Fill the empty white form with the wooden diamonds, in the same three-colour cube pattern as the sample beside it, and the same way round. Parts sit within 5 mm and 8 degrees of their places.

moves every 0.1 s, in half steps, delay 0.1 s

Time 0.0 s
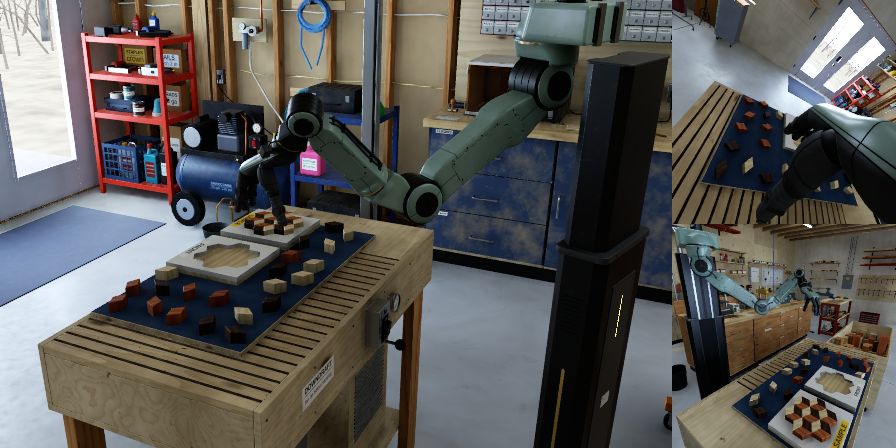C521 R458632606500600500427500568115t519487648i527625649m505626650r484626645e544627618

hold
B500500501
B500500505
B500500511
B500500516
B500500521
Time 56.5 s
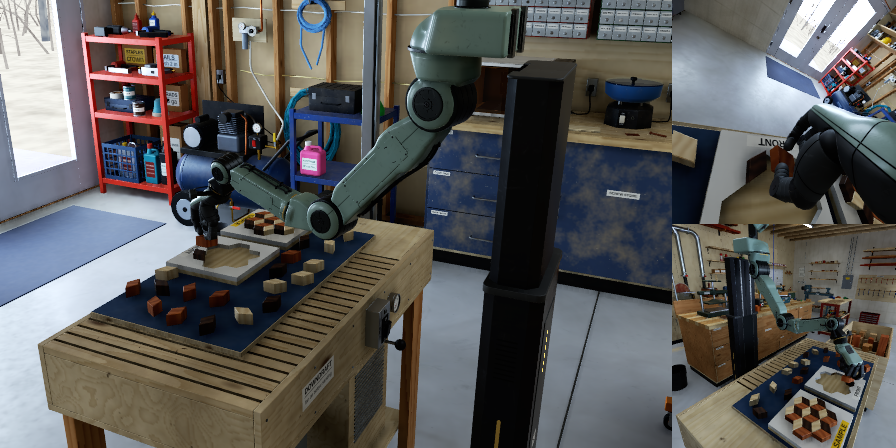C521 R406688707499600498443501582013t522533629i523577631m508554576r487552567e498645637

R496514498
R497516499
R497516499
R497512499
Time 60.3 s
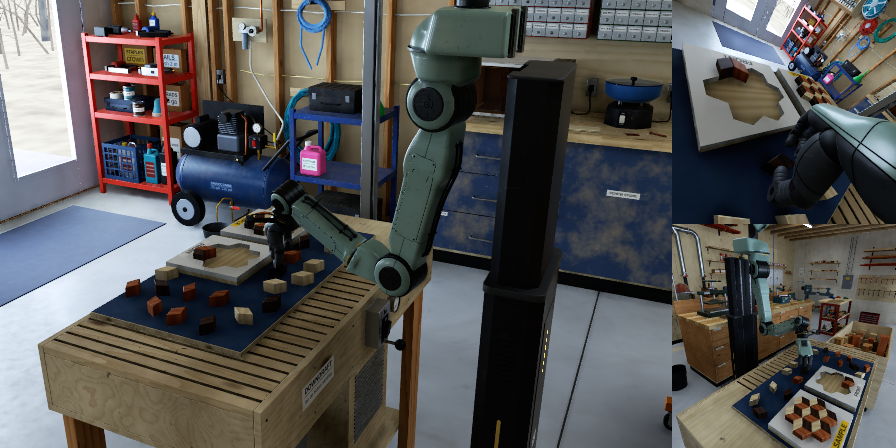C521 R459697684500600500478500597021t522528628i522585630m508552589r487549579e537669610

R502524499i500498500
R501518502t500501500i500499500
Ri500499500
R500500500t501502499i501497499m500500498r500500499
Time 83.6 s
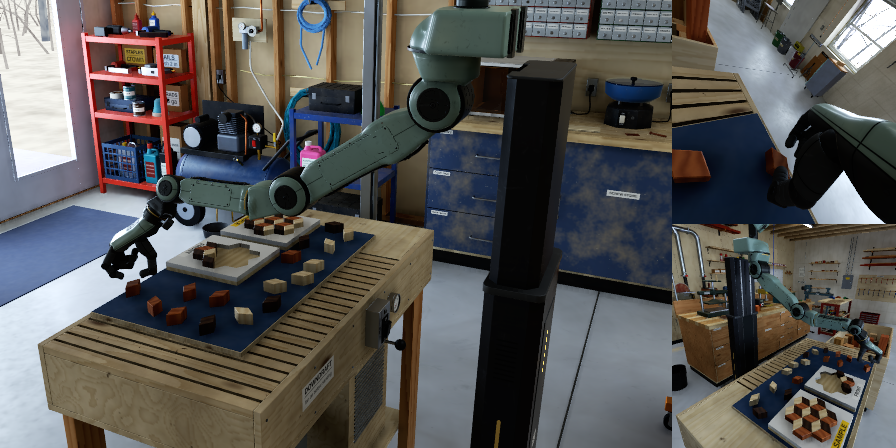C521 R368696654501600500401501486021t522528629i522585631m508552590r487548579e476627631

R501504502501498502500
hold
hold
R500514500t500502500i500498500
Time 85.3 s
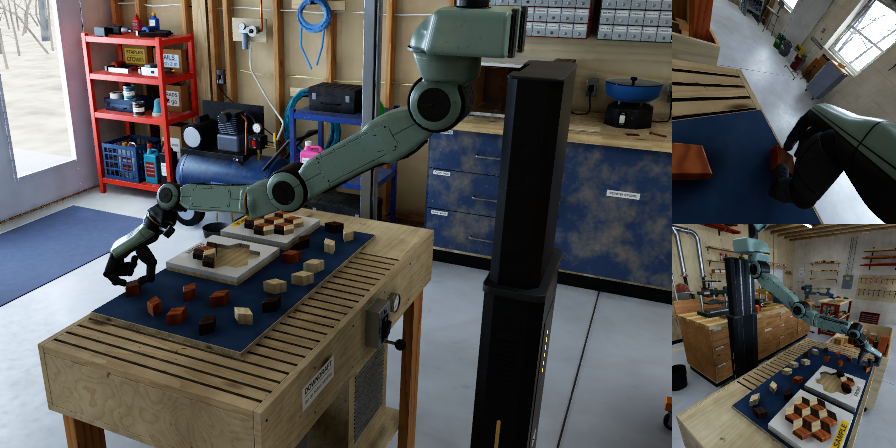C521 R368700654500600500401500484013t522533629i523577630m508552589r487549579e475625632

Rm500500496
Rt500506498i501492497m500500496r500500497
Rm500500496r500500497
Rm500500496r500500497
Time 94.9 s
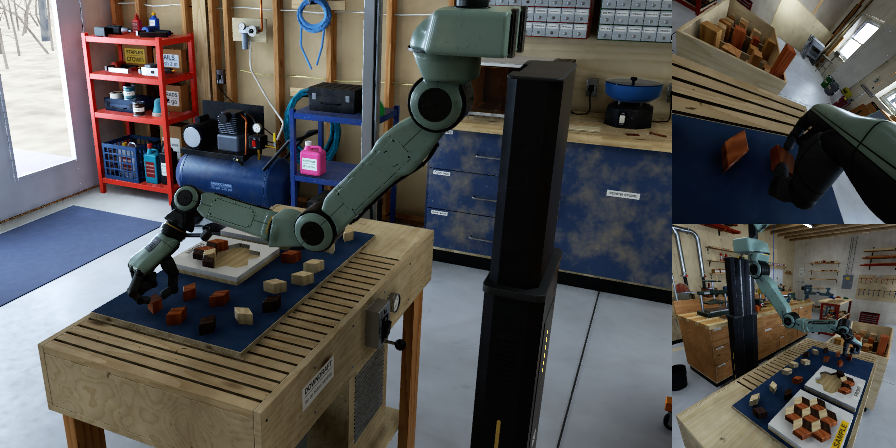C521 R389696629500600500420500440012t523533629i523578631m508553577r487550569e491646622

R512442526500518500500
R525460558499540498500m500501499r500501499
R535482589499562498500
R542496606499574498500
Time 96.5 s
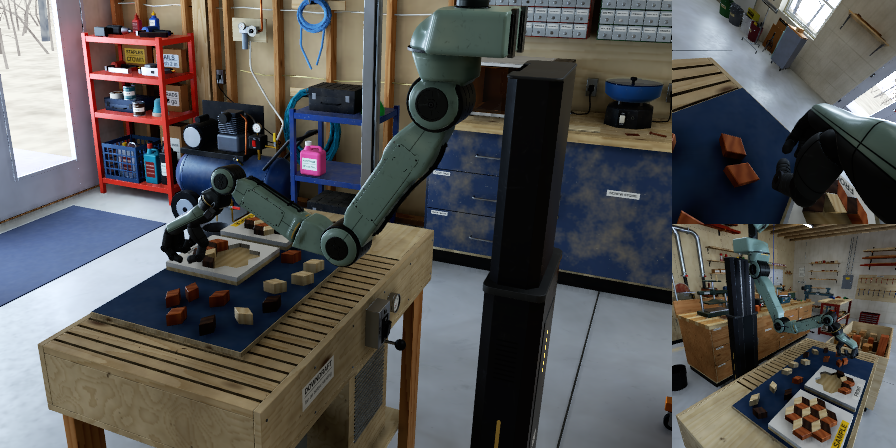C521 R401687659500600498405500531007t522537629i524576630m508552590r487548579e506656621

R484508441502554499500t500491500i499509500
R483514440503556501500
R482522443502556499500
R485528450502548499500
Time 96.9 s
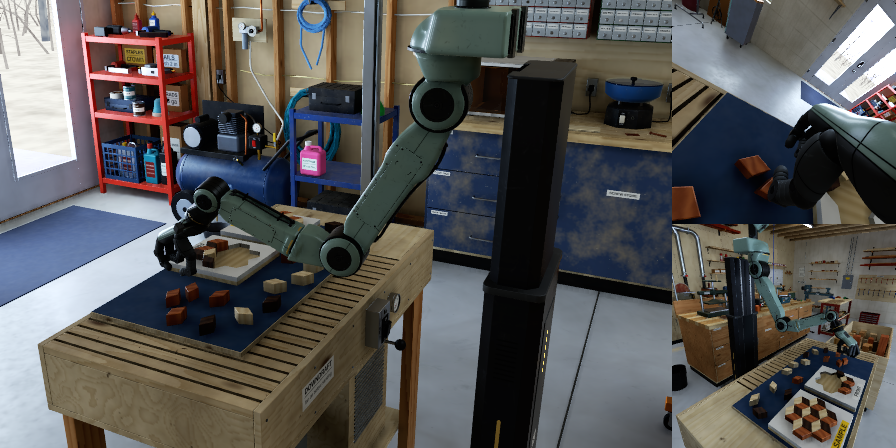C521 R398691646500600499427500568020t522529629i523584630m508552590r487548579e504657611

R489532464502534499500
R494530480500520500500
R497518492
R502508499
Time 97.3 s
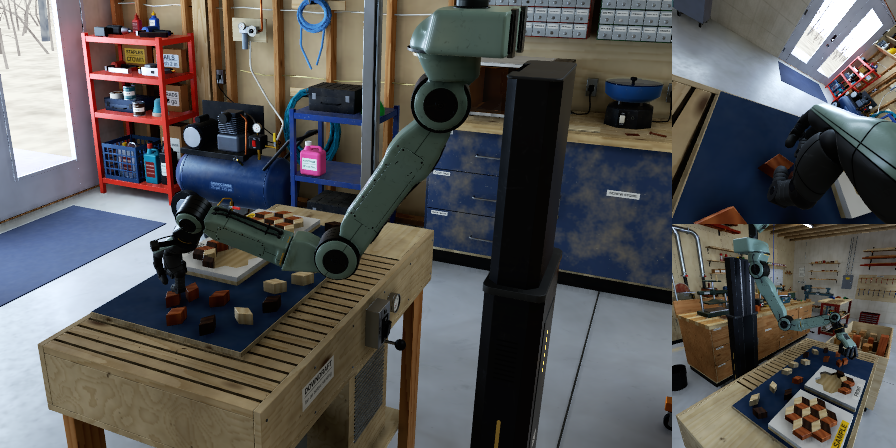C521 R396696641500600500440500580021t522528629i523584630m508552590r487548579e502656607

hold
hold
hold
R499514498t500501500
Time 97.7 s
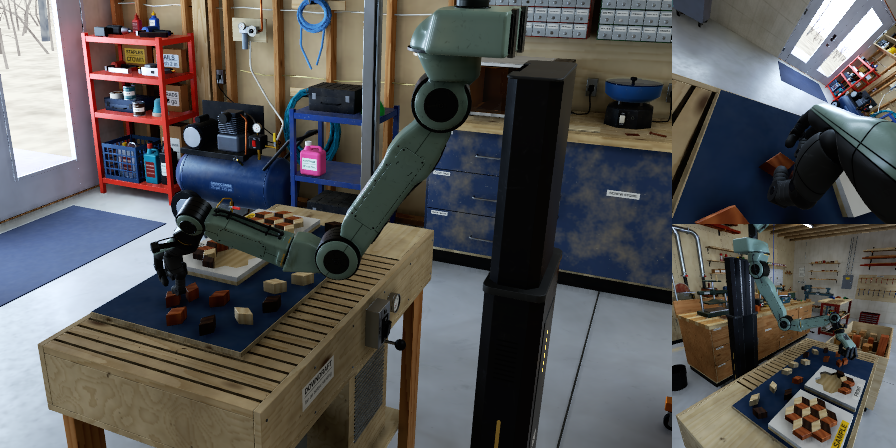C521 R396697641499600500439500580021t522528629i523584630m508552590r487548579e502656607

R499526498501500497500t500503499i500498499m500500499r500500499
R499518498t500501500i500499500m500501500r500500501
R499504498r500500501
Rt500502500i500497500m500500498r500500499
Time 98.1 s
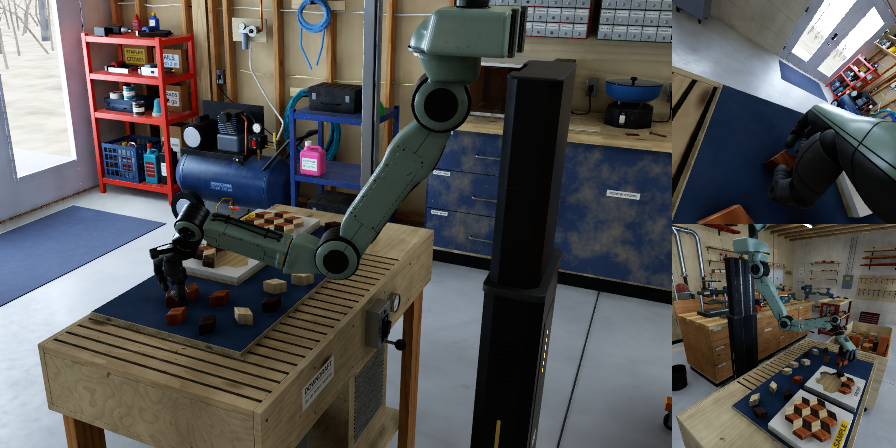C521 R396700641501600500439500580019t522530629i523583630m508553590r487548580e502656607

Rt501505498i501495498m500499496r500500496
Rt500502500i500498500m500499500r499500500
Rt500503501i500497501m500500502r500500502
Ri500497501
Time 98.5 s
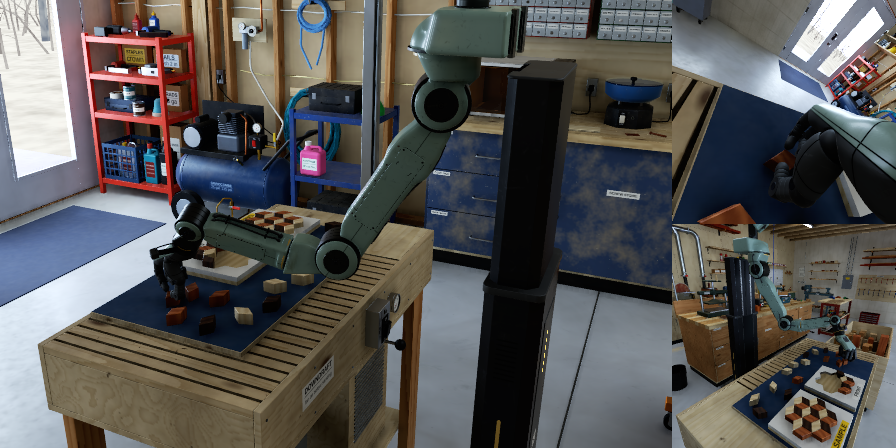C521 R396700640501600500439500580014t522533628i523580630m508552589r486548579e502656607

Rt500502500i500496500
Rt500498500i500499500
Rt500501499i500498499m500500499r500500499
Rt501504498i501496498m500500496r500500496
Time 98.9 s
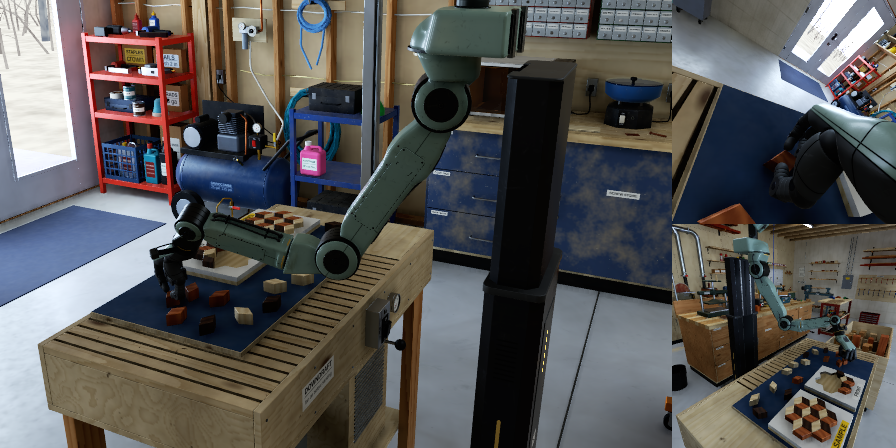C521 R396700640501600500439500580013t522533629i523578630m508552589r487548580e502656607

Rt501507497i501493497
Rm500500496r500500496
Rm500500496r500500497
Rm500500496r500500497
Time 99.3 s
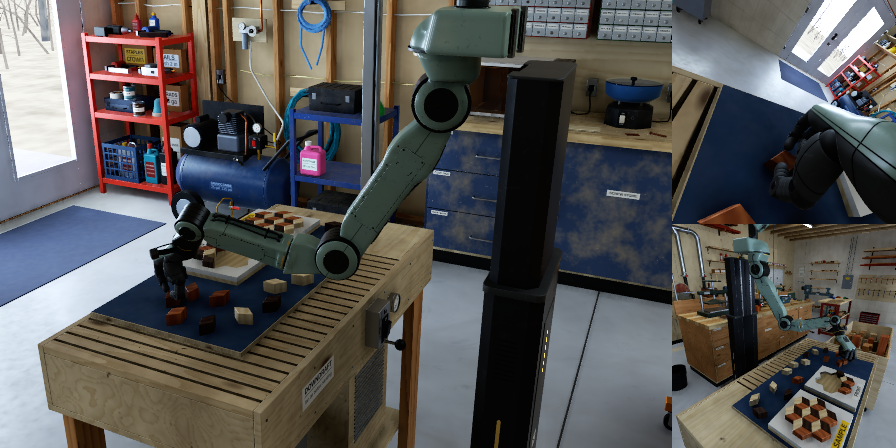C521 R396700640501600500439500580012t523533629i523578630m508553584r487548575e502656607

Rm500500496r500500497
Rm500500496r500501497
hold
Rm500500497r500501497
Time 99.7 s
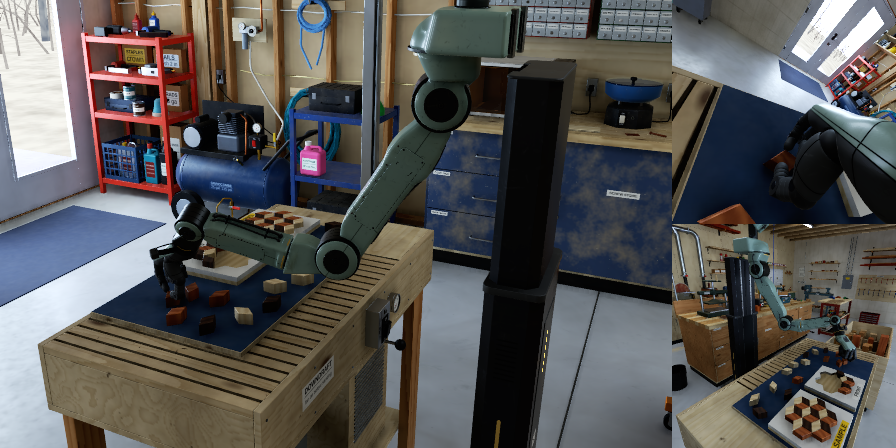C521 R396700640501600500439500580012t523534629i523578630m508553579r487549571e502656607

hold
Rm500501498r500501497
hold
hold
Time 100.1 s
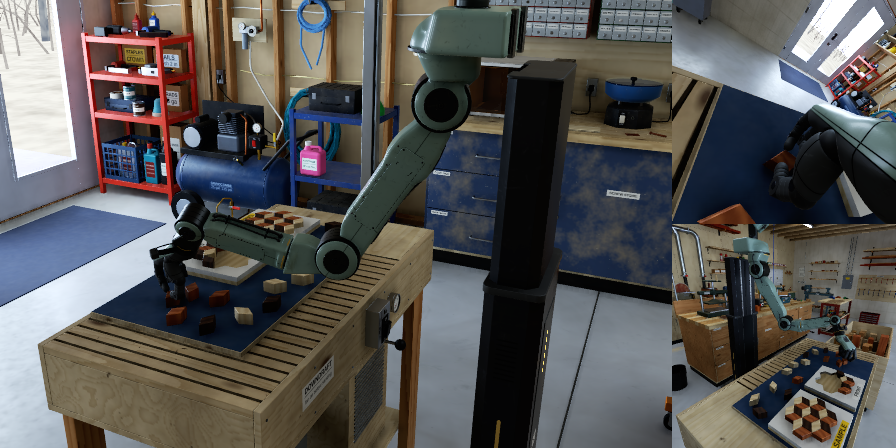C521 R396700640501600500439500580013t523534629i523578630m508553576r487550568e502656607

R500480500m500501499r500501499
R501458502
R503444512501506502500
R511444529500516500500
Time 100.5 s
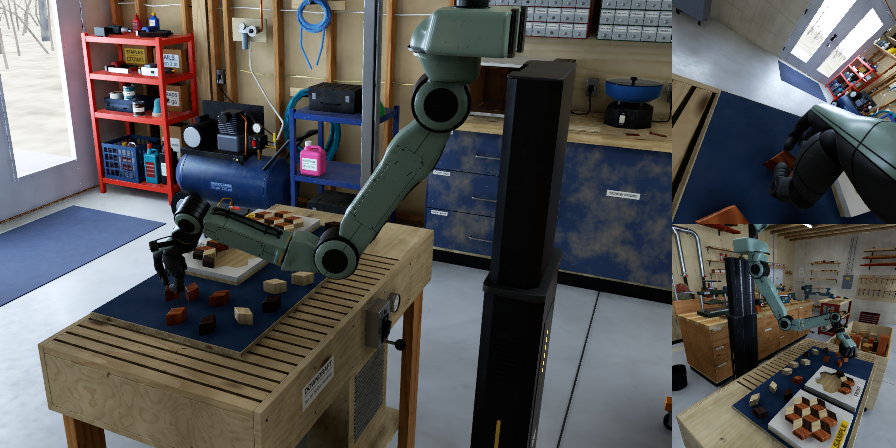C521 R397693642500600500441500581013t523534629i523578630m508554576r487551567e501656607

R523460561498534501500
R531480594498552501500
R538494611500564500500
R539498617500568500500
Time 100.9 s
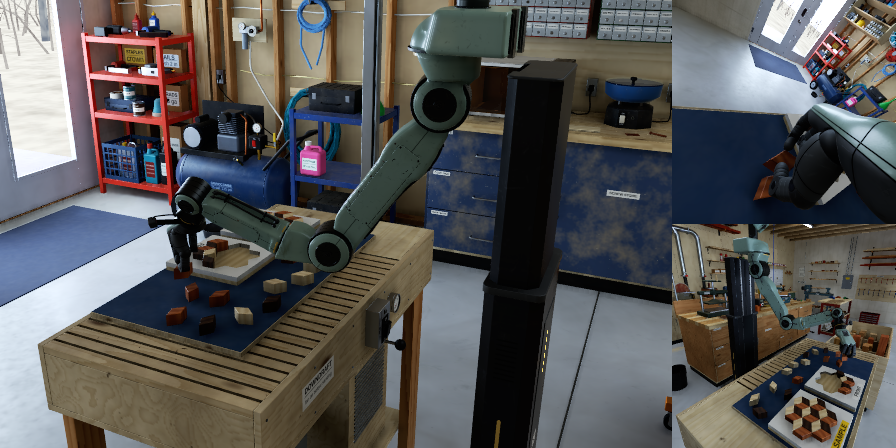C521 R402687657499600499467500594013t523534629i523578630m508554576r487551567e498654611

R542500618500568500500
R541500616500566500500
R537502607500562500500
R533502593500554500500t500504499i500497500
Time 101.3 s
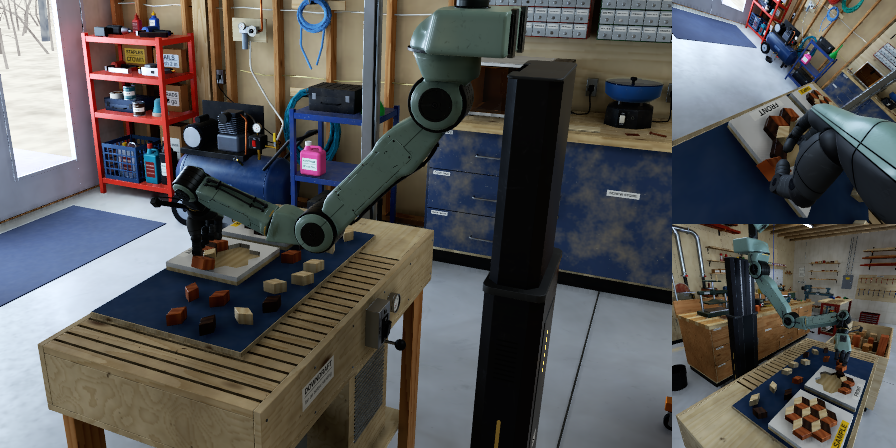C521 R411687685498600499523502597004t523539626i524571628m508554576r487551567e489644624

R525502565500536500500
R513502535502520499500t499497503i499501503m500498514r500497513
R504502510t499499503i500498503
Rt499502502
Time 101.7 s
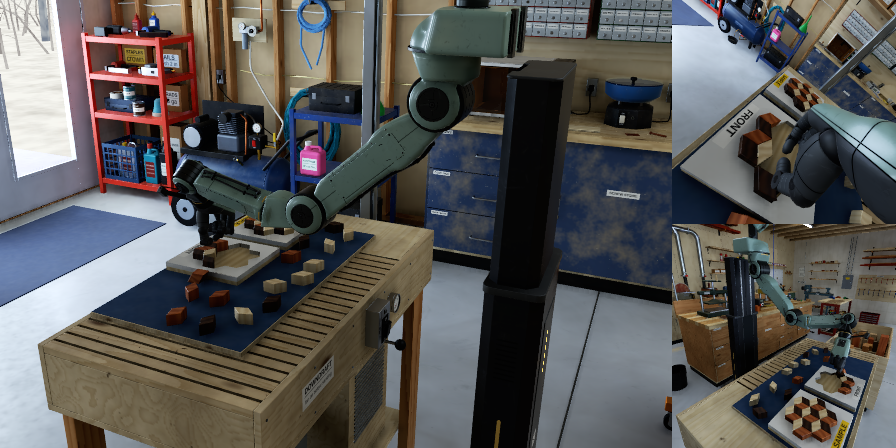C521 R415688695498600499541502591003t523540628i524571630m508552583r487549574e486639630

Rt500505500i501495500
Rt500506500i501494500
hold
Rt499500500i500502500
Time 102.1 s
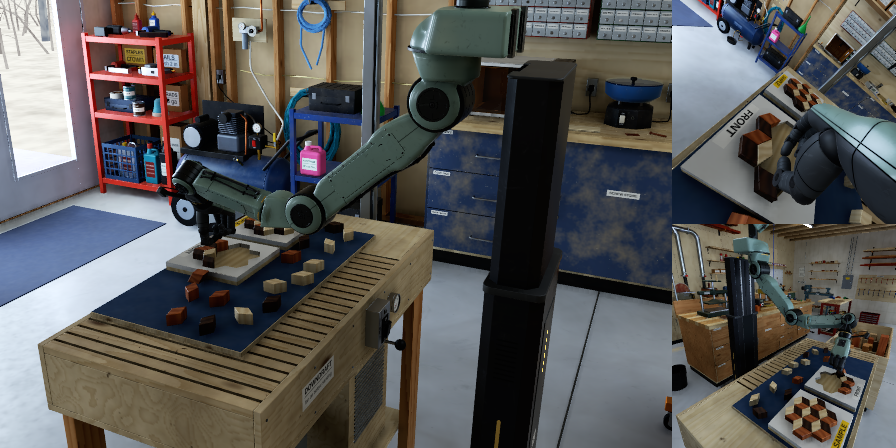C521 R415688695498600500541501591000t522545629i525564631m508552589r487548580e485639630

R500500496500494500500t500495500i499508499
R499500491500486500500t500491500i498511500
R496500479500468500500t500489502i498512500
R493502464500446500500t500489502i498511500
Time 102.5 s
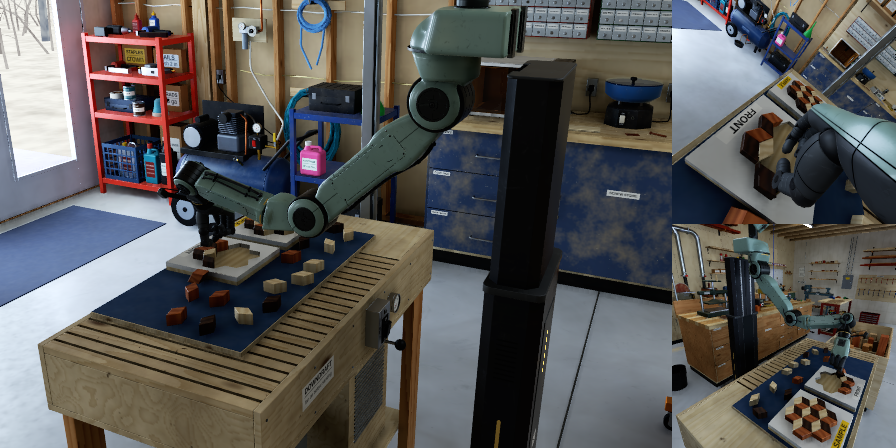C521 R414688692498600499528501596007t522537629i524575631m508552589r487548580e489642627

R494504454501432502500t500490500i499509499
R495502451501426502500
R492502450500424500500i500503500
R490502452500424500500
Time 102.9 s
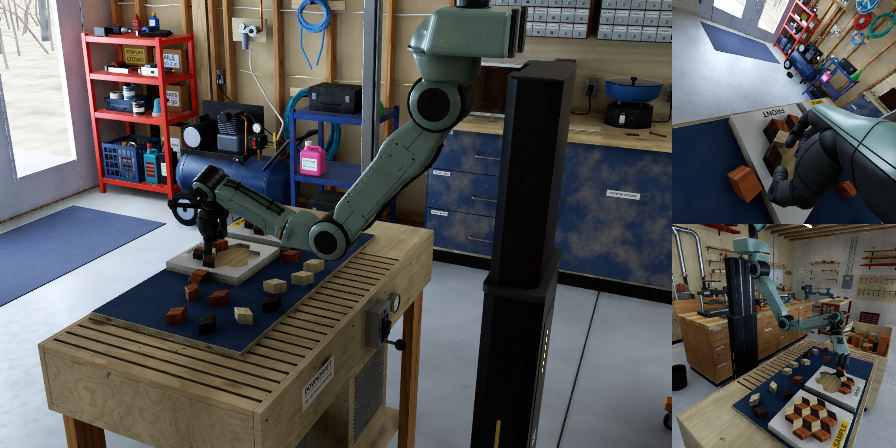C521 R413688681499600499473500596021t522528629i523584630m508552589r487548580e502654621

R492504450500424500500
R492504450501424502500
R492502450499424503500
R492502450498422501500
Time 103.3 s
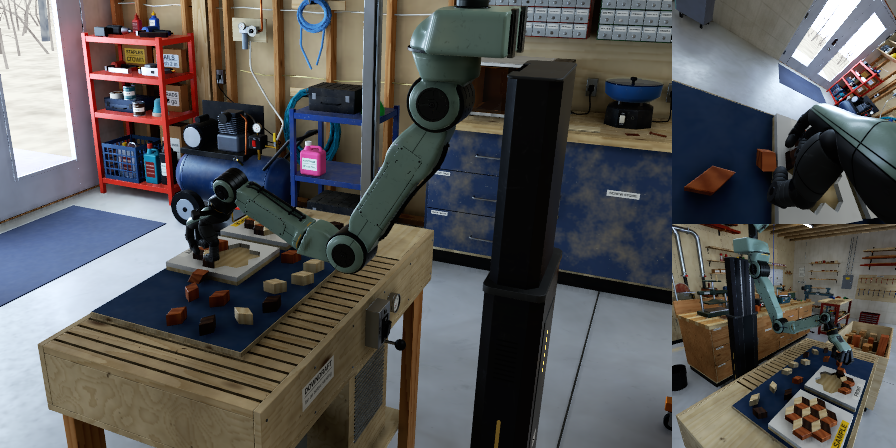C521 R411689670499600500424499565022t522528629i523585630m508552589r487548580e511659619

R490502452498422501500
R490504452497424499500
R492504450497424499500
R492502450498424501500
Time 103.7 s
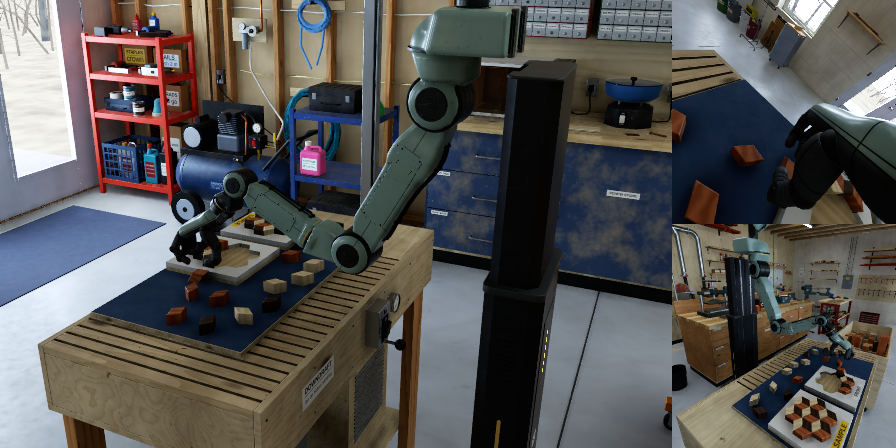C521 R409689659500600500401500511022t522528629i523585630m508552589r487548580e512659621

R491508453498428501500
R493516459497436499500
R495526470497452499500
R495532482497470499500
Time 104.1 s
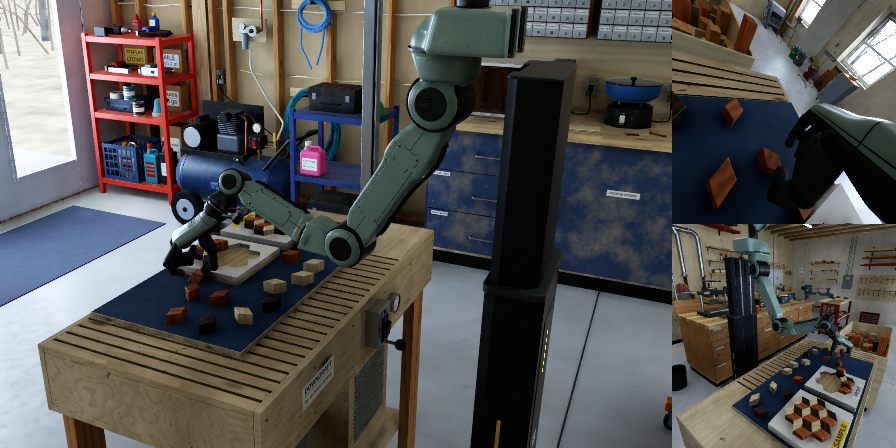C521 R408693650500600501407500464022t522528629i523585630m508552589r487548580e508656625

R498528489499486498500
R500514496
R500504500498498501500
hold
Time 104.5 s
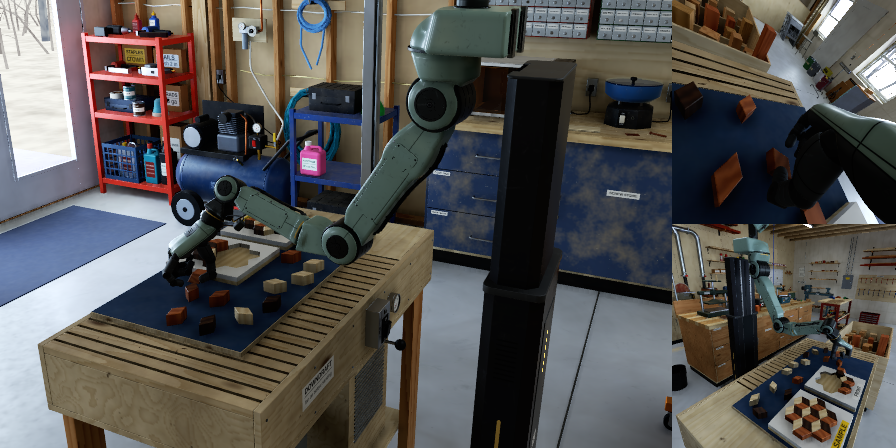C521 R408697649500600500409500457022t522528629i523585630m508552589r487548580e507656625

hold
R500514500500502500500t500501500i500499500
R502524499502502499500
R502518499t500503499i500497499m500500499r500500498
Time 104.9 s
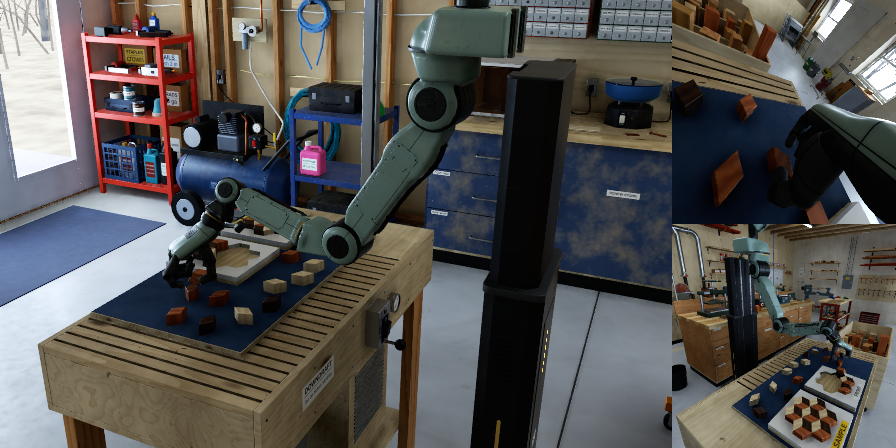C521 R408700649500600500409500458021t522528629i523584630m508552589r487548580e507656625

R500506500t500501499i500499500m499500500r500500499
Ri500499500
Rt500503499i500497499m500500498r500500499
Rt500502500i500497500m500500501r500500501
Rt500504501i500496501
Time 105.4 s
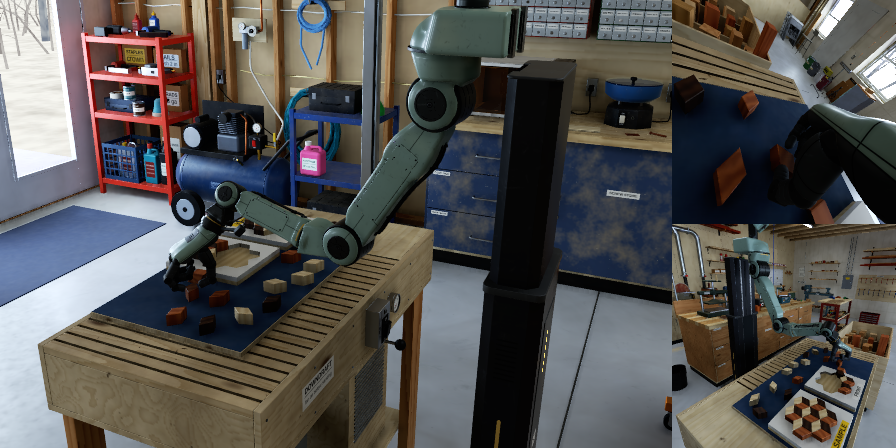C521 R408700649500600500409500458016t522531628i523581629m508552588r487548578e507656624

Rt500503501i500496501
Rt500503500i500495500
Rt500503500i501495500
Rt500499499i500498499m500500499
Rt501502498i501496498m500500497r500500498
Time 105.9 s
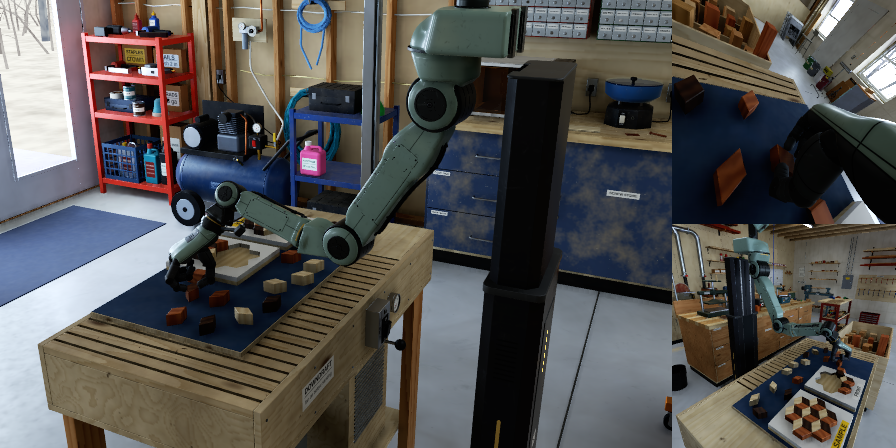C521 R408700649500600500409500458012t522533629i523578631m507552590r487548580e507656624

Rt501505497i501494496m501500496r500500496
Rm501500496
Rt500507498i501492497m500500496r500500496
Rm500500496r500500497
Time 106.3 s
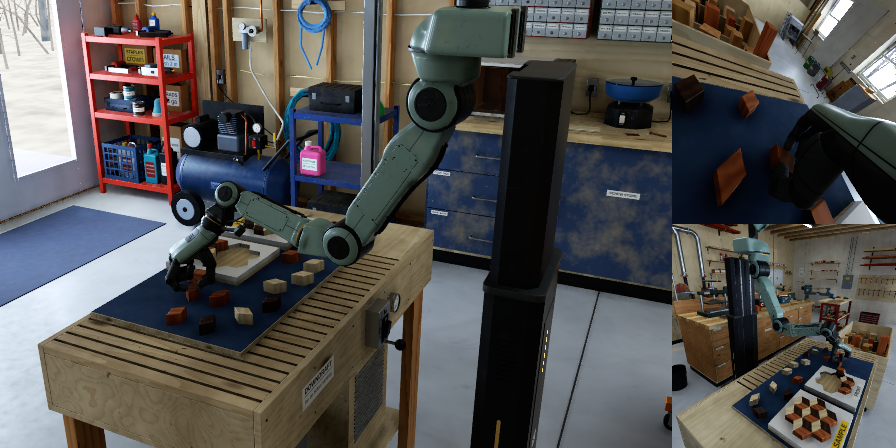C521 R408700649500600500409500458012t523533629i523578631m508552586r487548576e507656624

Rm500500496r500500497
Rm500500496r500501497
R500498500
R500482500m500500496r500501497
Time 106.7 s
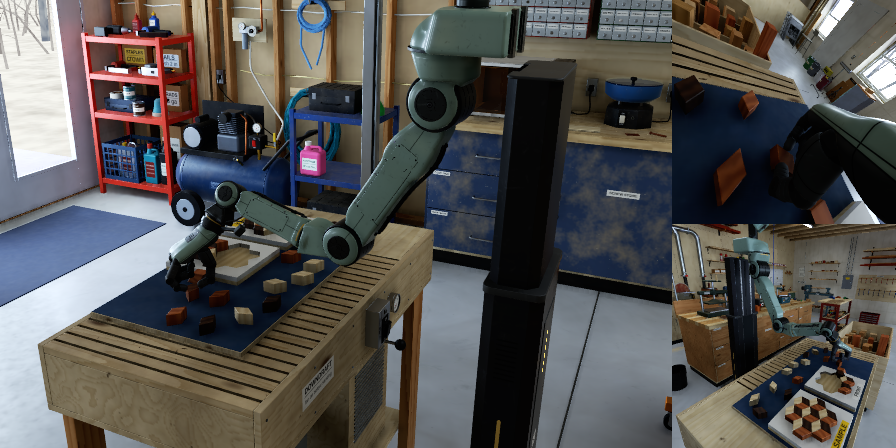C521 R408700649500600500409500458012t523533629i523577631m508552580r487549572e507656624

R501460502500502500500
R503444508500508500500m500501497r500501497
R505442518500516500500
R507460541497536499500
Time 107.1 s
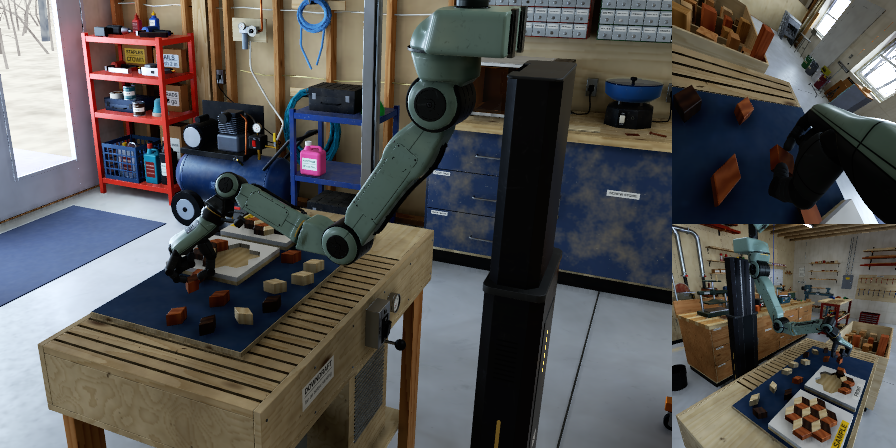C521 R408691650500600501407500462013t523533629i523577631m508553576r487550569e507656625

R509482563497554499500m500501500r500501499
R511494573499564498500
R512498578499568498500
R513500580500570500500
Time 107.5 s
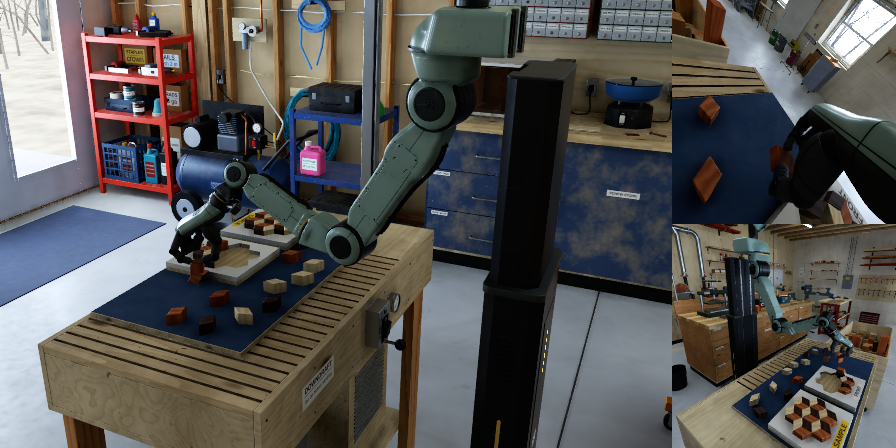C521 R410687664501600498400501504013t523533629i523577631m508554576r487551567e510657626

R513502580500570500500
R513502580502570499500
R513500577502568499500
R512500571502562499500
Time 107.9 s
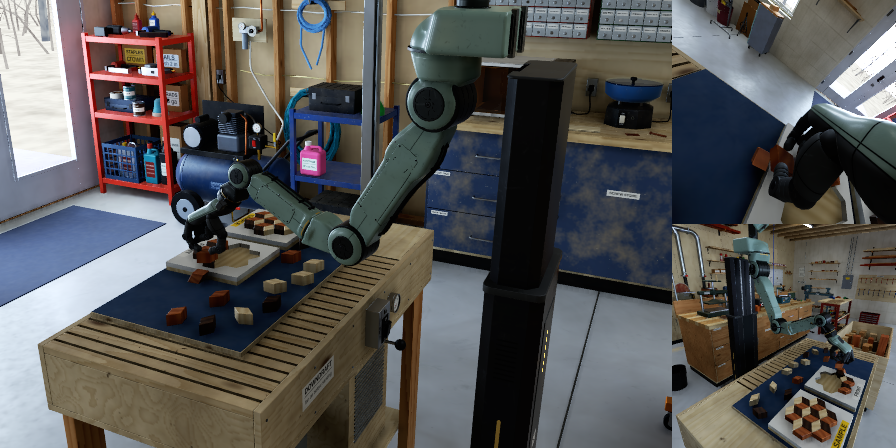C521 R413687682500600497416501554013t523533629i523577631m508554576r487551567e509656627

R511502562502554499500
R506504543502540499500
R504504526502524499500
R502504511502510499500
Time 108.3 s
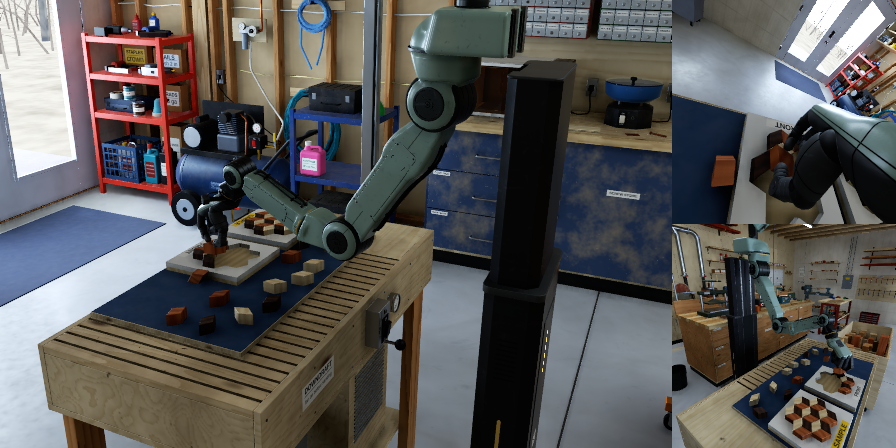C521 R415687693499600497441502581013t523533629i523577631m508554576r487551567e506654629

R499504503
hold
R500500500
hold
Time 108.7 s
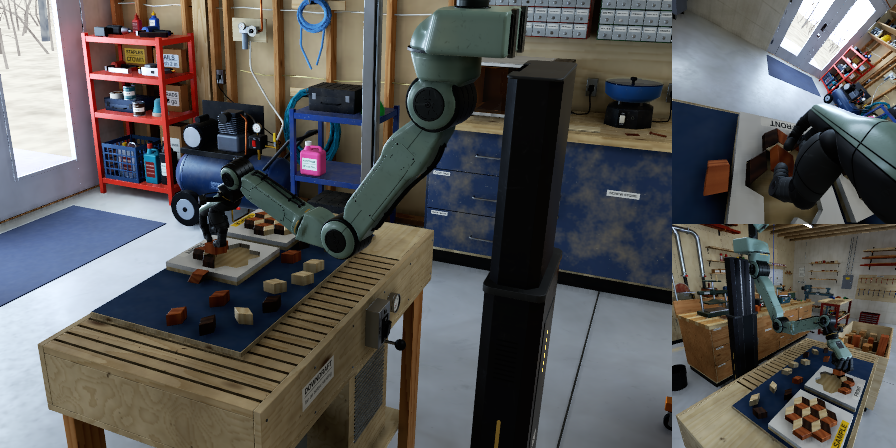C521 R415688694499600498443501582013t523533629i523577631m508554576r487551567e506654629

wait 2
R500504500501500497500
R500510500500498493500
R497516499
R496518500
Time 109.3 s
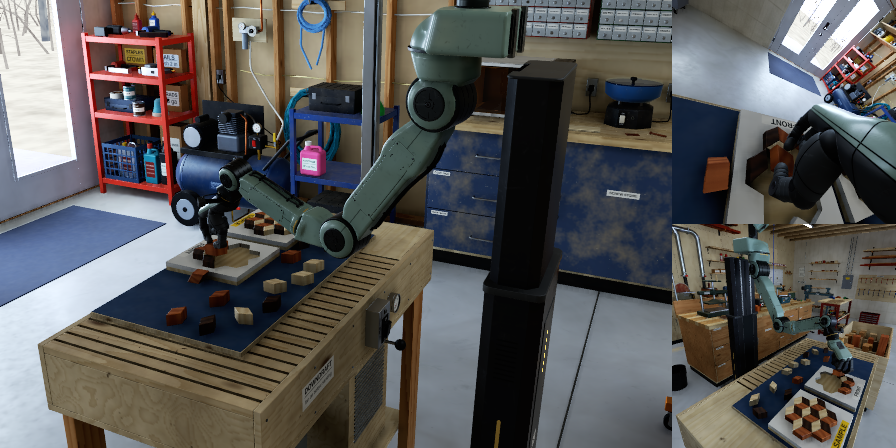C521 R415690694502600498442503582013t523533629i523577631m508554576r487551567e505653629

R497514499
R497510499
R497510499
R500510500
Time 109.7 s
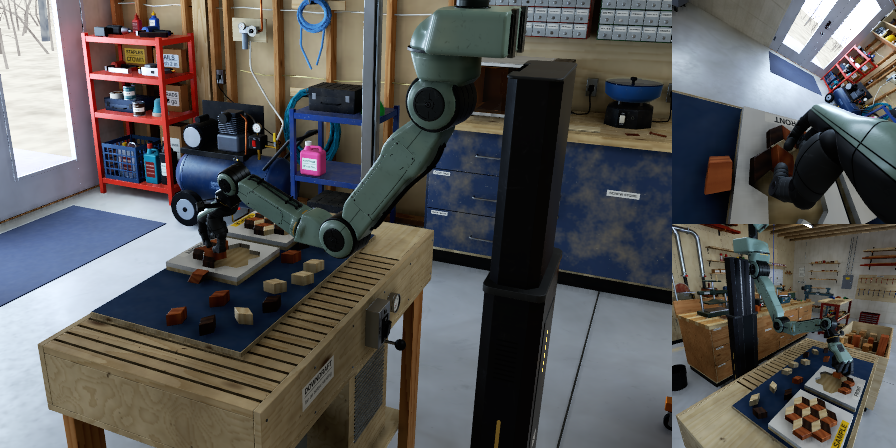C521 R414693694502600498442503582013t523533629i523577631m508554576r487551567e505653629

R500510500
R500510500
R497506499
R497504499
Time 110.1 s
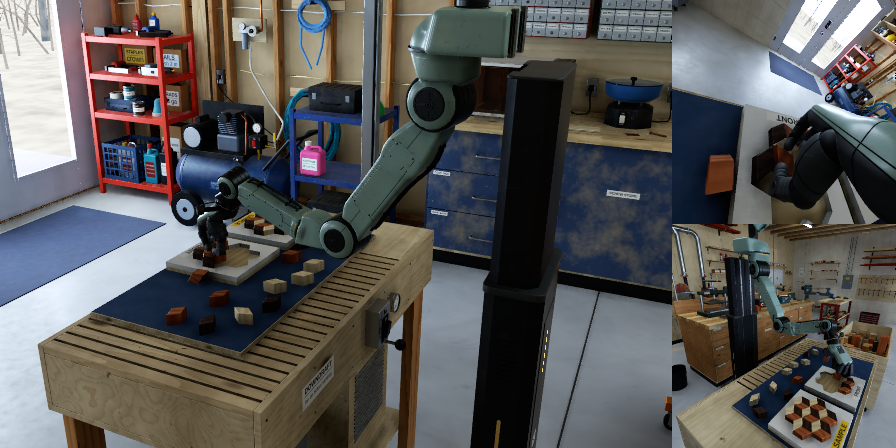C521 R414695694502600498442503582013t523533629i523577631m508554576r487551567e505654629

hold
hold
hold
R500502500t500504498i501496498
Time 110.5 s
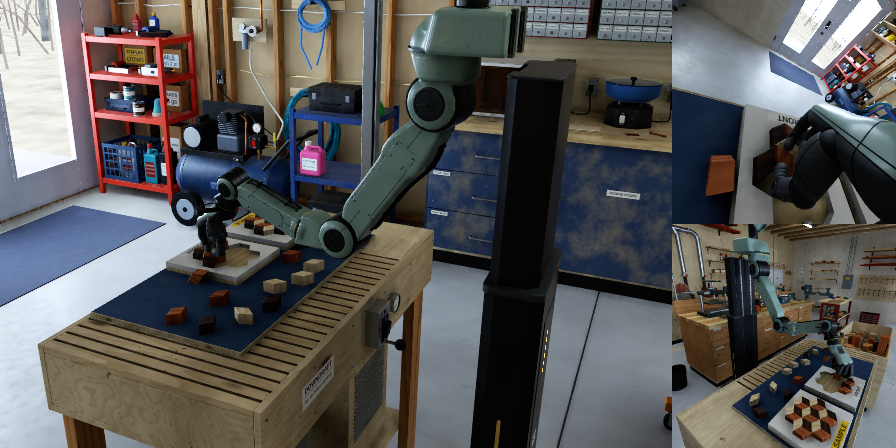C521 R414695694502600498442503582013t523533629i523577631m508554576r487551567e505654629

R499504498t500499500i500499500
Ri500501500
R500498500
R500492500t500499500i500502500m500500501r500500501
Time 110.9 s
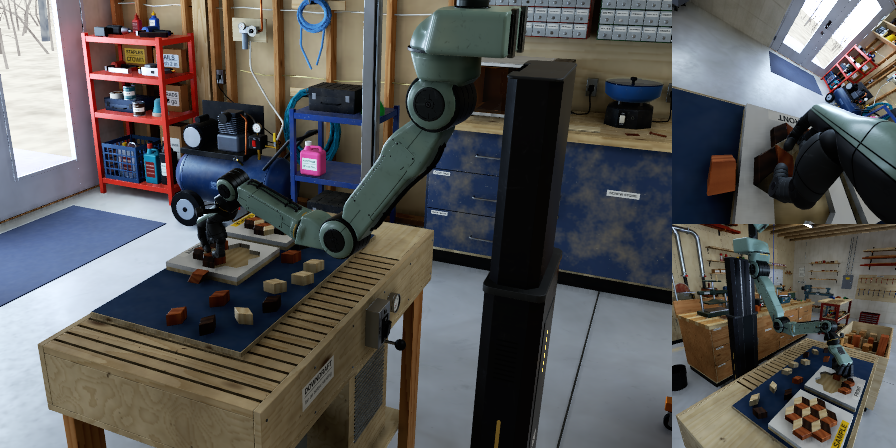C521 R414696694502600498442503582014t523532629i523578631m508554576r487551567e505654629

R500486500t500496500i499506500m500499506r500498506
R500480500t500495500i499507500m500498509r500499506
R500474500m500498509r500499506
R500472500t500499499m500500507r500499506
